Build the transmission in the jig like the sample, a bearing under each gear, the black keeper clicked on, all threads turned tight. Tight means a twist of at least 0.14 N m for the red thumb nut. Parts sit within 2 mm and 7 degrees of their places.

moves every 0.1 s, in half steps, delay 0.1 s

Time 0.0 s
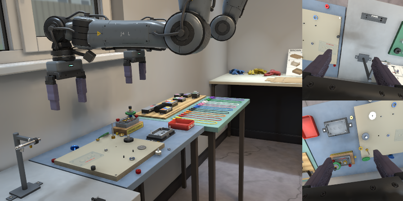C512 R484542549500600500448500415094e572492528 L440544451500600500448500415094e524497419

hold
R500494500 L500494500
R500484500e500484500 L500484500e500484500
R500474500e500470500 L500474500e500470500
R500476500e500472500 L498476501e500472500
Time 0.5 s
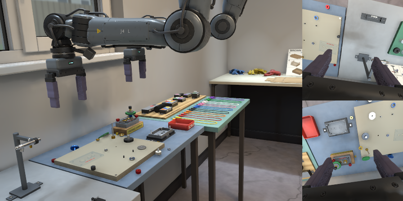C512 R484539549500600500448500415094e572489528 L440540451500600500448500415094e524494419

R500490500e500486500 L500490500e500486500
hold
hold
R500498500
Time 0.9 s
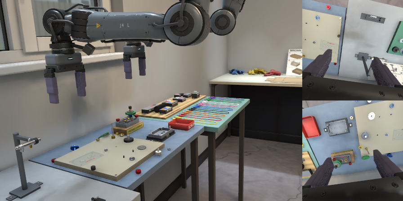C512 R484538549500600500448500415094e572487528 L440539451500600500448500415094e524492419

hold
hold
B500501497
B500502491
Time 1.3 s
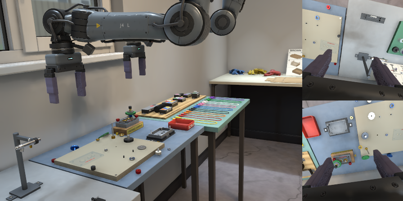C512 R485537549500600500447500415094e572487528 L440539451500600500447500415094e524492419

B501503483
R500500500 B501504476
B502506469
B502507462
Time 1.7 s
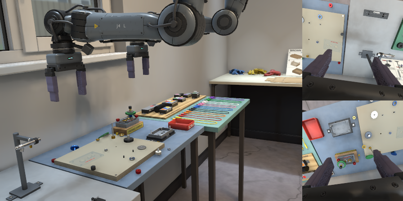C512 R490537555500600500441500419094e576487527 L438539460500600500441500419094e520492422

B502508456
B503509451
B503511445
B503512440
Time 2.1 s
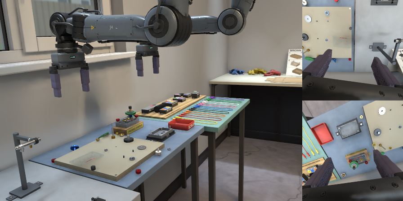C512 R501537565500600500430500429094e582487524 L436539479500600500430500429094e511492429

B503512435
B504513430
B504514427
B505514425
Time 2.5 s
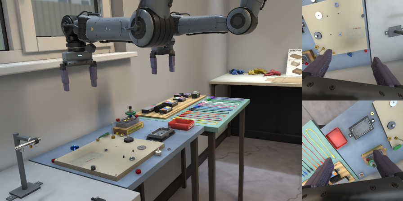C512 R520537575500600500416500445094e591487518 L438539505500600500416500445094e501492440

B505514422
B505515420
B504515419
B504515419
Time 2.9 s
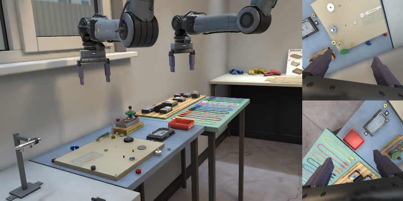C512 R544537582500600500405500468094e598487509 L447539535500600500405500468094e492492456

B505515419
B505515420
B505515421
B504515423
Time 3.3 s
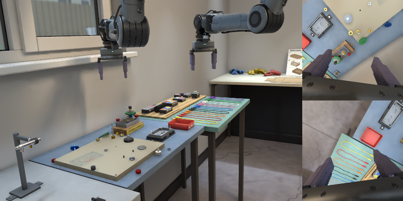C512 R570537583500600500400500492094e604487499 L464539561500600500400500492094e488492474

B504514426
B504513429
B504513433
B503512437
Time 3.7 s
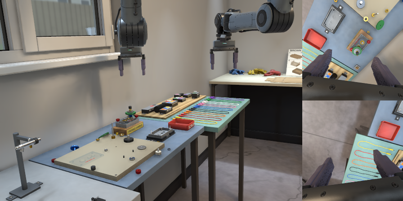C512 R592537578500600500401500515094e607487489 L484539580500600500401500515094e488492490

B503511442
B503510447
B503509453
B502507459
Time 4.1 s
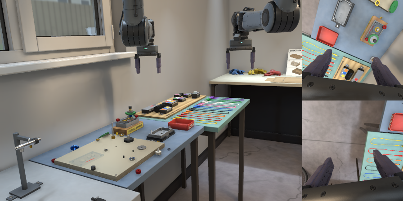C512 R607537571500600500405500531094e607487481 L501539592500600500405500531094e490492502

B502506466
B501505473
B501504480
B501503487
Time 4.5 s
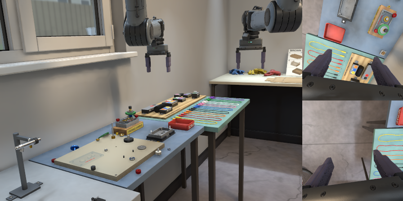C512 R615537567500600500408500539094e607487476 L511539596500600500408500539094e492492508

B500501494
hold
hold
hold
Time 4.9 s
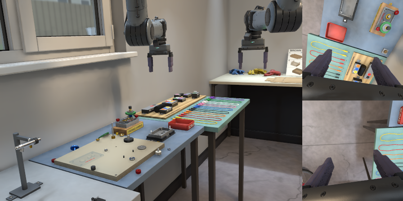C512 R616537566500600500408500540094e607487476 L513539597500600500409500540094e493492509

hold
hold
Le507500497
hold
Le513500499
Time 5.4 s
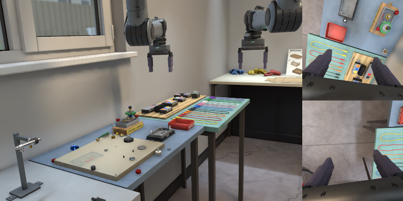C512 R616537566500600500408500540094e607487476 L513539597500600500408500540094e494492508

L499500498
L495496489
L491498476
L484514457
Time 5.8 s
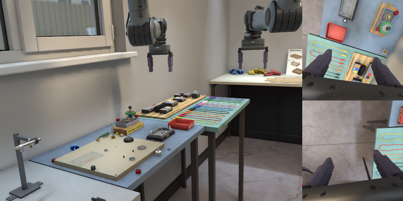C512 R616537566500600500408500540094e607487476 L512538595500600500408500540094e494492506

L478532439500500500460
L474544426500498500460
L473550422500496500460
L472554420500496500500
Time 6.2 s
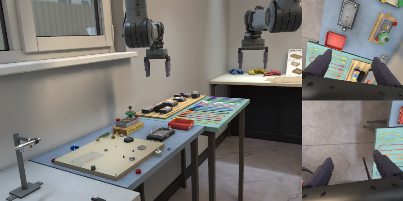C512 R616537566500600500408500540094e607487476 L507546581500600500408500539090e491493489

L470554421500496500460
L469552420500496500460
L472552420500496500468
L472554420
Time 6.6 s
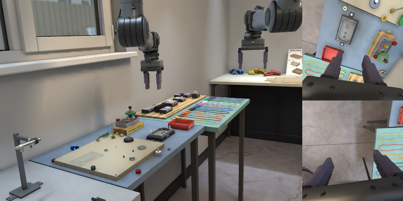C512 R616537566500600500408500540094e607487476 L501558563500600500407500536032e488490472

L472554420500496500500
L471552419e481478440
L472552420500496500500e479476446
L470554421500496500500e485476449
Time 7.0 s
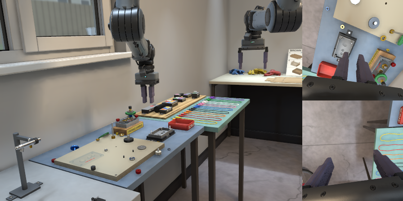C512 R616537566500600500408500540094e607487476 L494570545500600500406500534022e484485458

L472554420500496500500e491474453
L472552420500496500500
L472552420
L472554420500496500500
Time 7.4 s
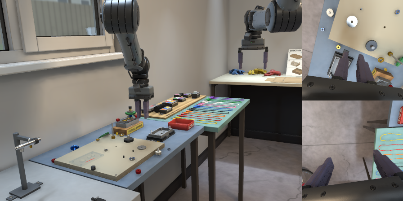C512 R616537566500600500408500540094e607487476 L488582527500600500405500531022e482480449

L471552423
L472550427500498500500
L477548436500498500500
L485538454
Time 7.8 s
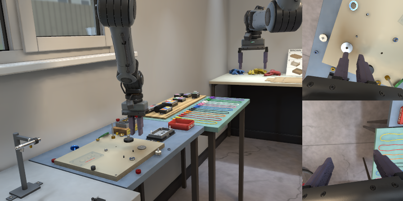C512 R616537566500600500408500540094e607487476 L482593510500600500404500529022e481476444

L490526474
L495512489
hold
hold
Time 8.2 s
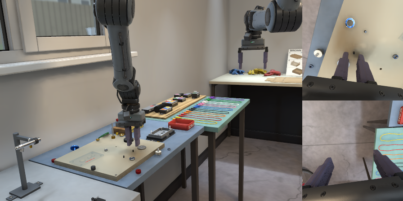C512 R616537566500600500408500540094e607487476 L480598505500600500404500529022e480476444

hold
L500504500
L497516499
L494528496
L494526496
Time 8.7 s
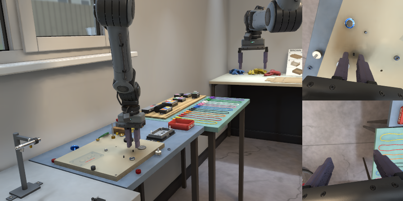C512 R616537566500600500408500540094e607487476 L480602505500600500404500529022e480478446

L498516501
L500510500
L500506500
L500504500
